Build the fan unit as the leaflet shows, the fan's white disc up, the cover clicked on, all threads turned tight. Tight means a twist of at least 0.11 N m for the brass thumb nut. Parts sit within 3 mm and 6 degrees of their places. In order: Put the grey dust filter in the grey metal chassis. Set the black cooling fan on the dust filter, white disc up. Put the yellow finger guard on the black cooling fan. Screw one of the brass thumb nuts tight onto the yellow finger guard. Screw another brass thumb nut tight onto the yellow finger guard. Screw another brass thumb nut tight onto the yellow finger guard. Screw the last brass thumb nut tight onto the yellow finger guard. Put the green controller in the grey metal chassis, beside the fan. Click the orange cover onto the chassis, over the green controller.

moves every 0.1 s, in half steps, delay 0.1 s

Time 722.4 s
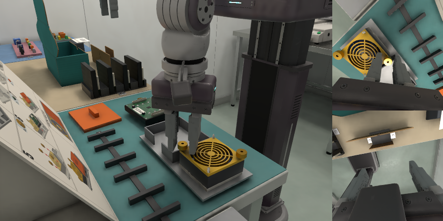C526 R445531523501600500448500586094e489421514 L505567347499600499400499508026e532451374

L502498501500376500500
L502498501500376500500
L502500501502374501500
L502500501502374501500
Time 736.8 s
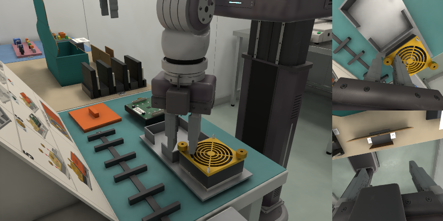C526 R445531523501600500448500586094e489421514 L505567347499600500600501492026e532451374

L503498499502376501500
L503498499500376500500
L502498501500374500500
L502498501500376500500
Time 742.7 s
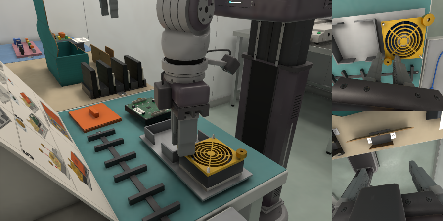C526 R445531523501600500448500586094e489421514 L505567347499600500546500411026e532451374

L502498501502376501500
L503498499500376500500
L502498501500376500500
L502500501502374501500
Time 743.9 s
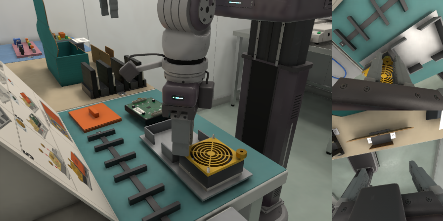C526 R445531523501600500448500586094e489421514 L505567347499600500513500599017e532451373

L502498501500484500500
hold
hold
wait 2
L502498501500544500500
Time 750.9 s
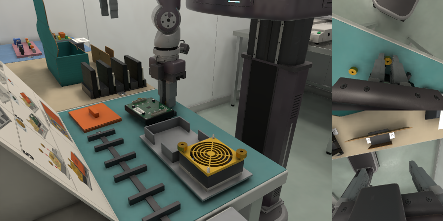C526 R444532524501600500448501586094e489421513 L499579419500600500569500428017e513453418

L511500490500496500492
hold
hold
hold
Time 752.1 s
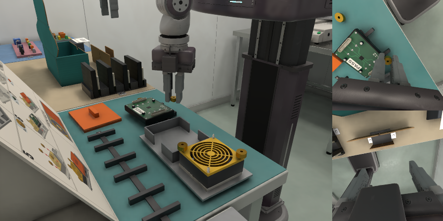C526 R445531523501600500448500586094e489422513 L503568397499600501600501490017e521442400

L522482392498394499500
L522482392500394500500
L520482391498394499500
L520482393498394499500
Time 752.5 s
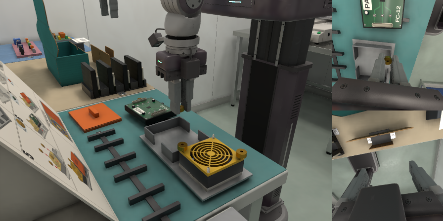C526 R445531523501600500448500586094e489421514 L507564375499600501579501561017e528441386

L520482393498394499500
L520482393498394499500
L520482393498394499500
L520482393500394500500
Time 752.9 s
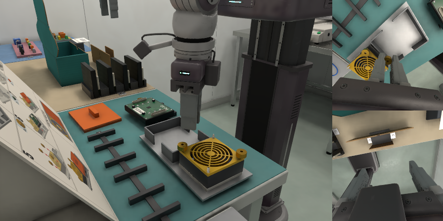C526 R445531523501600500448500586094e489421514 L510561353499600500516500599017e535442375

L518486396500398500500
L517494407498408499500
L513512436498436499500
L508526467497466501500
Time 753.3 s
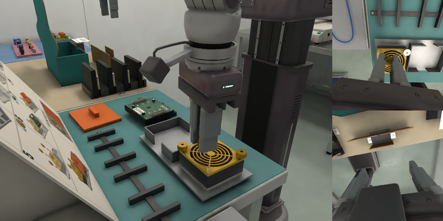C526 R445531522501600500448500586094e489421514 L513560333499600500451499587017e539448366

L505520489
hold
hold
hold
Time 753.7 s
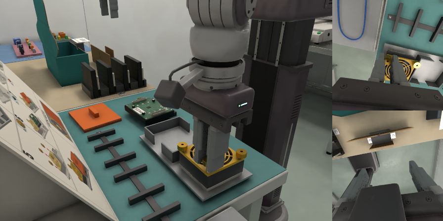C526 R445531523501600500448500586094e489421514 L514563331499600499443500582017e539450365

hold
L501504503501500498500
L502510505
L504512506
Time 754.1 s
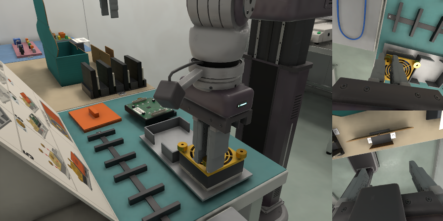C526 R445531523501600500448500586094e489421514 L514564331499600500443500582017e539451365

L506510507
L505510504
L503512503
L501510503
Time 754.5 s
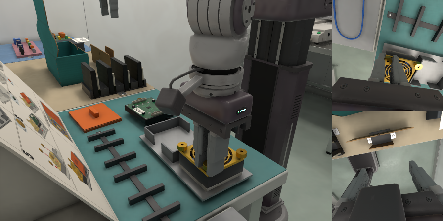C526 R445531523501600500448500586094e489421514 L514567332499600499443500582017e538452365

hold
hold
hold
L503506503503550499500
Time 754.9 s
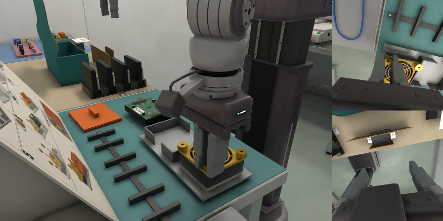C526 R445531523501600500448500586094e489422513 L514567332499600499443500582016e538453365

L503506503502600501500
R502498501 L503506503500624500500
L501506503500624500500
L502506505502626501500
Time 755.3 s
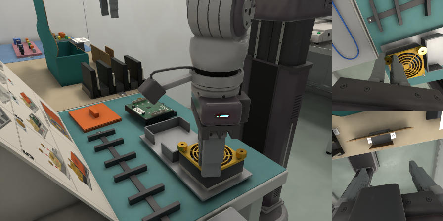C526 R445531523501600500448500586094e489422513 L514567331499600499518501598016e538453365

L502504505502626501500
L502504505502626501500
L502504505500626500500
L502504505500626500500
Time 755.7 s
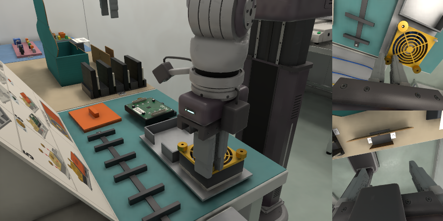C526 R445531522501600500448500586094e489421514 L514567331499600500588501548016e539453365

L502504505501626498500
L502504505503626499500
L504504506502626501500
L504504506502628501500
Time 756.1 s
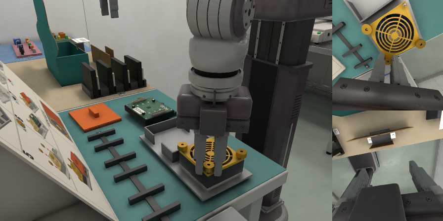C526 R445531523501600500448500586094e489421514 L514567331499600500592501462016e539453365

L504504506500628500500
L504504506500626500500
L504504506501626498500
L504504506501626498500
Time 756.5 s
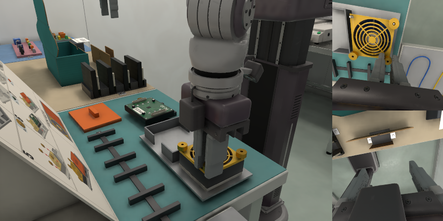C526 R445531523501600500448500586094e489421514 L514567331499600500527500404016e538453365

L505504504500626500500
L505504504500626500500
L505504504500626500500
L505504504500626500500
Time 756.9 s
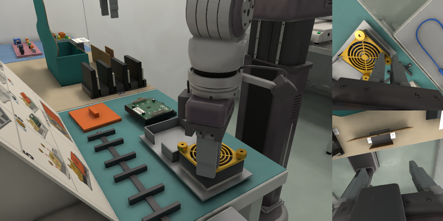C526 R445531523501600500448500586094e489421514 L514567332499600500442500419016e538453365

L505504504500626500500
L505504504500626500500
L503504503500624500500
L503504503500610500500
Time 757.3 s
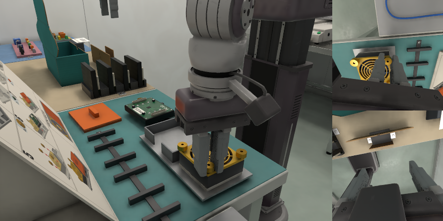C526 R445531523501600500448500586094e489421514 L514567332499600500400499494016e538453365

L503504503500592500510
L503504503500556500500
hold
hold
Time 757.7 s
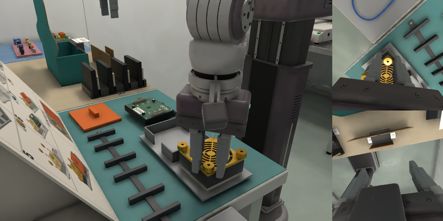C526 R445531523501600500448500586094e489421514 L514568332500600500407500537026e538454365

L502496501500500500500
hold
hold
hold
L502500501500450500500
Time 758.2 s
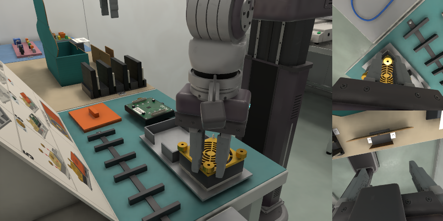C526 R445531523501600500448500586094e489421514 L514567332500600500407500537026e538453365

L502500501500400500500
L502498501500376500500
L502498501500376500500
L502498501501376498500
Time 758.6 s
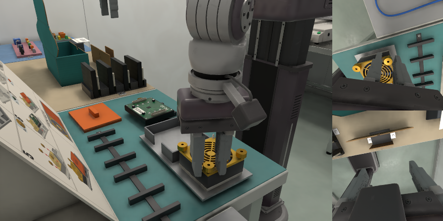C526 R445531523501600500448500586094e489421514 L514567332500600500404500470026e538453365

L502498501501374498500
L502498501500374500500
L502498501500376500500
L502498501500376500500
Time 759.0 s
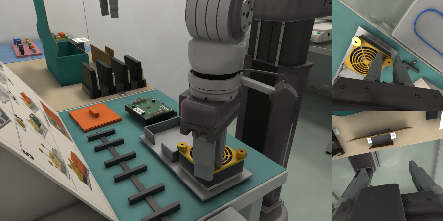C526 R445531523501600500448500586094e489421514 L514567332500600500464500407026e539454365

L500498500500376500500
L502498501500374500500
L502498501501374498500
L502500501501374498500
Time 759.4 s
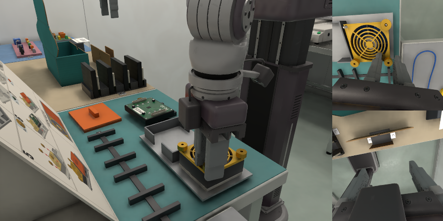C526 R445531523501600500448500586094e489421514 L514567332499600500550501414026e539454365

L502500501500376500500
L502498501500376500500
L502498501500376500500
L500498500500376500500
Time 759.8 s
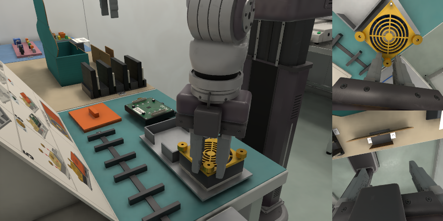C526 R445531523501600500448500586094e489421514 L514567332499600501599501485026e539454365

L502498501500376500500
L502498501500374500500
L502498501500374500500
L502498501501376498500
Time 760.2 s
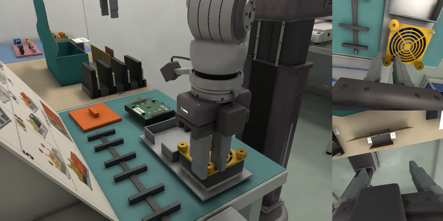C526 R445531523501600500448500586094e489421514 L514567332499600500573501568026e539453365

L502498501501376498500
L502500501500376500500
L502498501498378499500
L502498501498396499500
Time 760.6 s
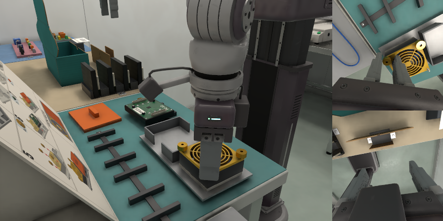C526 R445531523501600500448500586094e489421514 L514568332499600500493500600026e539454365

L500498500500418500484
L500498500500452500500
L500498500
hold
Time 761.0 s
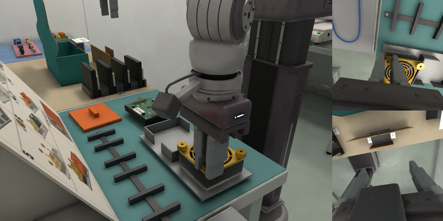C526 R445531523501600500448500586094e489421514 L514567332500600500446500584017e538454365

L500498500500500500493
hold
hold
L500498500499550502500
L500498500499600502500
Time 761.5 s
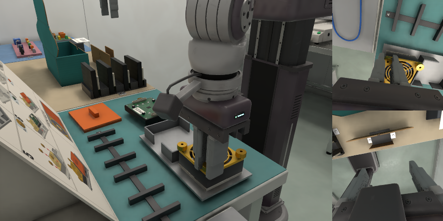C526 R445531523501600500448500586094e489421514 L514567332500600500448500586017e538454365

L500498500499624502500
L499498502500624500500
L499498502500624500500
L499498502502624501500
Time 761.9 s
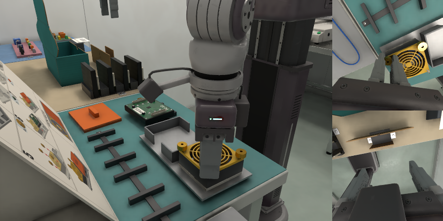C526 R445531522501600500448500586094e489421513 L514567331500600500532500595017e538454365

L499498502501624503500
L498498504501626503500
L500498504500626500500
L500498504500624500500
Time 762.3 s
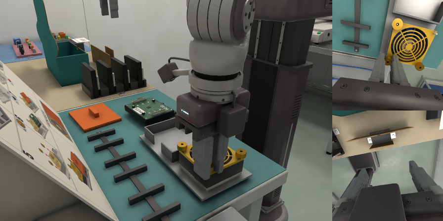C526 R445531522501600500448500586094e489421514 L514567331499600500594501534017e538454365

L500498504502624501500
L500498504502624501500
L503498503500626500500
L503498503500626500500
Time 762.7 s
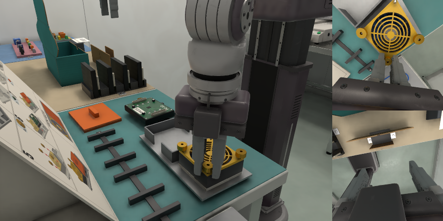C526 R445531522501600500448500586094e489421514 L513568331500600500585500448016e538454365

L503498503500626500500
L503498503502624501500
L503498503502624501500
L504498502500624500500
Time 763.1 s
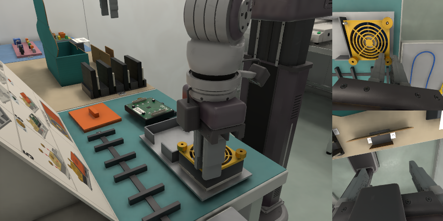C526 R445531523501600500448500586094e489421514 L513568332500600500512500401017e538454365

L504498502500624500500
L504498502499626502500
L504498502499626502500
L504498502500624500500
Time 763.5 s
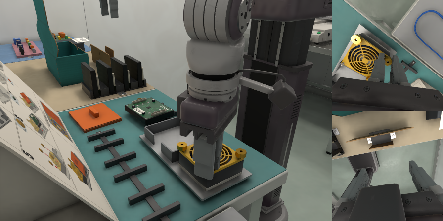C526 R445531523501600500448500586094e489421514 L513568332500600500430500429016e538454365

L503498499500624500500
L503498499500622500500
L503498499500606500500
L503498499500584500510
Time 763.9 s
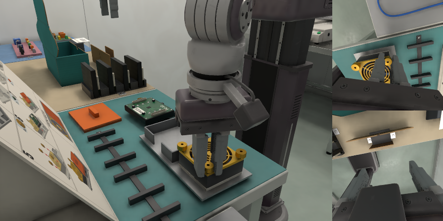C526 R445531523501600500448500586094e489421514 L514568332500600500400500508016e538454365

L501498498500548500500
L500498500500518500500
hold
hold
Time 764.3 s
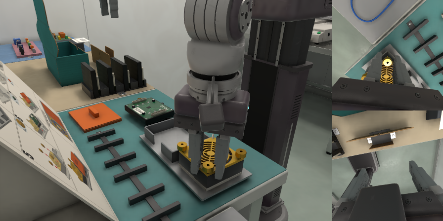C526 R445531523501600500448500586094e489421514 L513568332500600500407500537026e538454365

L504498502
hold
hold
hold
L502498501500450500500
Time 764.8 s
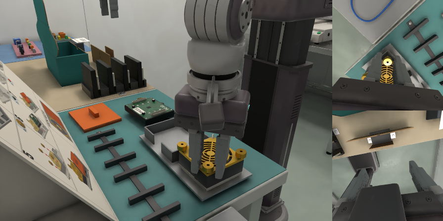C526 R445531523501600500448500586094e489421514 L514567332500600500407500537026e538454365

L502498501500400500500
L502498501500376500500
L502498501500376500500
L502498501500376500500
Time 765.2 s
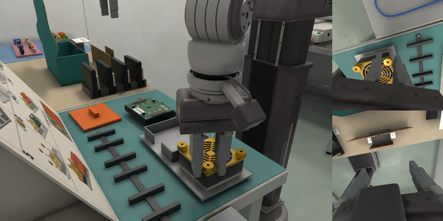C526 R445531523501600500448500586094e489421514 L514567332500600500405500470026e539454365

L502498501500376500500
L502498501501374498500
L501498503501374498500
L501500503501376498500
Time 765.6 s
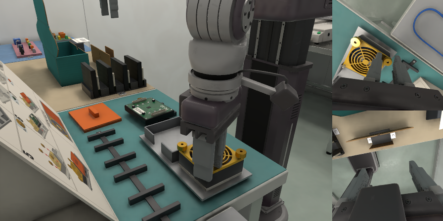C526 R445531523501600500448500586094e489421514 L514567332500600501464501407026e539454365

L502498501500376500500
L502498501500376500500
L502498501500376500500
L502500501501376498500
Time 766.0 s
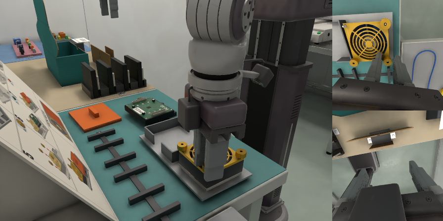C526 R445531523501600500448500586094e489421514 L514567332499600501550501413026e539454365

L502498501501374498500
L500498500500374500500
L500498500500376500500
L502498501500376500500
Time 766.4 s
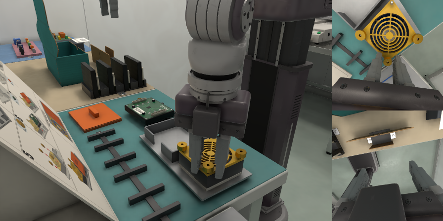C526 R445531523501600500448500586094e489421514 L513567332499600501599501485026e539454365

L502498501500374500500
L502498501500374500500
L502498501501376498500
L502498501501376498500
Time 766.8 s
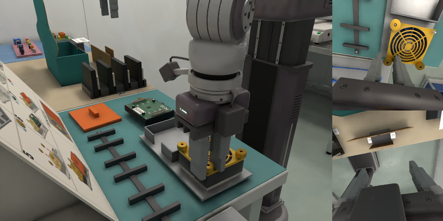C526 R445531523501600500448500586094e489421514 L514567332499600500573500568026e539454365

L502498501498376499500
L502498501498376499500
L502498501500378500500
L502500501500394500500
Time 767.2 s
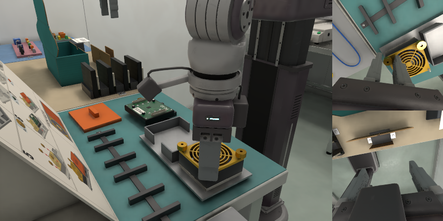C526 R445531523501600500448500586094e489421514 L514567332500600500493500600026e538454365

L502500501500418500484
L501498503500452500500
hold
hold
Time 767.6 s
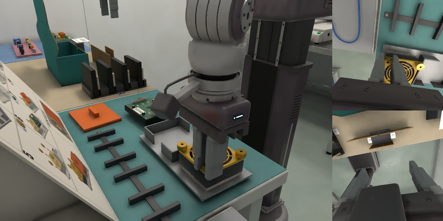C526 R445531522501600500448500586094e489421514 L514568332500600500446500584017e538454365

hold
L502498501500500500492
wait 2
L502498501500550500500
L502498501500600500500
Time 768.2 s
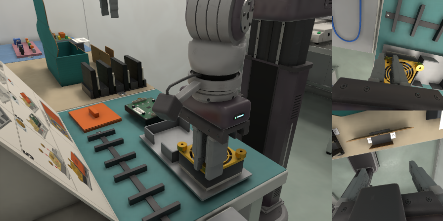C526 R445531523501600500448500586094e489421514 L514568332500600500457500590017e538454365

L502498501499624502500
L502498501499624502500
L501498503499624502500
L501498503500624500500
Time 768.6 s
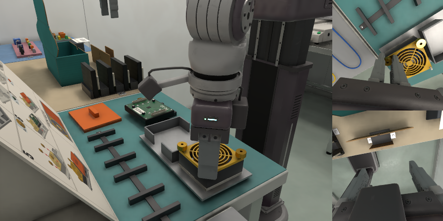C526 R445531523501600500448500586094e489421514 L514568332499600500543500590017e539454365

L501498503500626500500
L501496503500626500500
L501496503500624500500
L501496503500624500500
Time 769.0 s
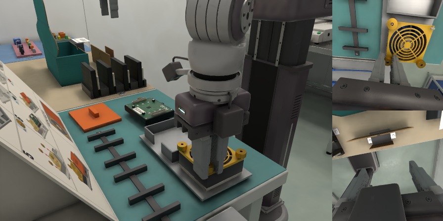C526 R445531522501600500448500586094e489421514 L514568332500600500597500523017e538454365

L501496503502626501500
L501496503501626503500
L501496503501626503500
L501496503499624502500
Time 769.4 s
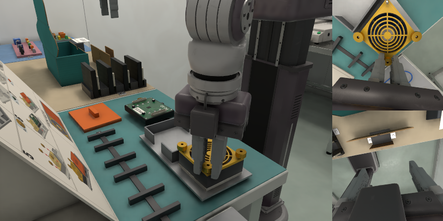C526 R445531522501600500448500586094e489421514 L514568332499600501578501438017e539454365

L502496501500624500500
L502496501500624500500
L502496501500626500500
L502496501499626502500
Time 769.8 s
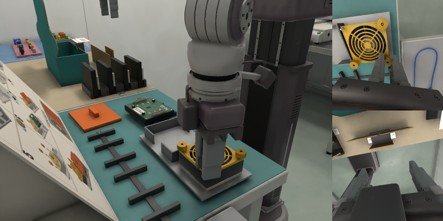C526 R445531523501600500448500586094e489421514 L514568332500600500501500400017e538454365

L502496501499624502500
L502496501500624500500
L502496501500624500500
L502496501500626500500
